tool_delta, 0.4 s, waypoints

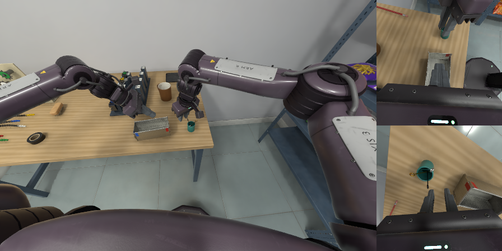R -25 449 414, -15 97 19, -79 -1 -62, 22. L -160 407 393, 60 79 13, 22 0 -98, 0. Base. Head 7 51. Camera 541, 0 78 63, 100 0 0

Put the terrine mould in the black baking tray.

R496535517500500500500 L478502530500501500568 B500500500
